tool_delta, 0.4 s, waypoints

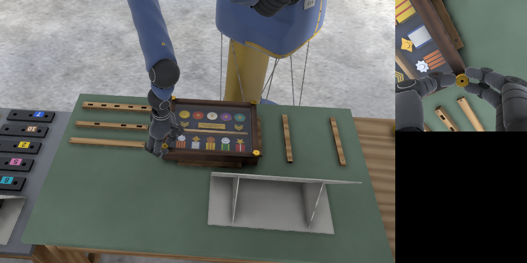R -110 1029 755, 0 100 0, -57 0 -82, 13, tips 0 -20 159, 15 16 160, -15 16 160. Base. Camera 1094, 1 78 63, 100 -1 0

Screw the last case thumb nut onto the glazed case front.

R499500499500500425509t500495500i500505500m500505500 B500500500
